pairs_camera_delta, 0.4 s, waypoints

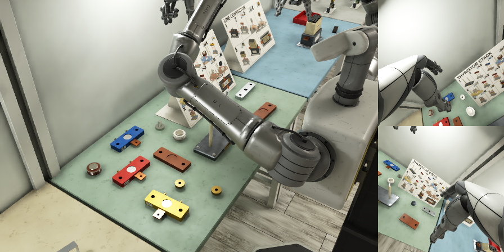R 391 -413 1381, 0 79 61, -81 -36 46, 104, tips 9 -10 133, 26 112 135, 7 113 135, -11 44 72. L -32 -358 1292, 0 79 61, 78 39 -49, 91, tips 10 2 134, 26 -105 136, 6 -106 135, -11 -44 72. Base. Camera 987, 0 -79 -62

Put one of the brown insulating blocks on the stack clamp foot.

R: position x=-1 y=+0 z=-1 rotation rx=+0.1 ry=+0.0 rz=+0.0 thumb thumb_x=+0 thumb_y=+0 thumb_z=+0 index index_x=+0 index_y=+0 index_z=+0 ring ring_x=+0 ring_y=+0 ring_z=+0 | L: position x=-9 y=+82 z=+12 rotation rx=-0.1 ry=+13.9 rz=+10.8 grip=-13 thumb thumb_x=+0 thumb_y=-13 thumb_z=+0 index index_x=+0 index_y=+7 index_z=+0 middle middle_x=+0 middle_y=+7 middle_z=+0 ring ring_x=+0 ring_y=+0 ring_z=-1 | base forward=+0 left=+0 turn_left=+0.0
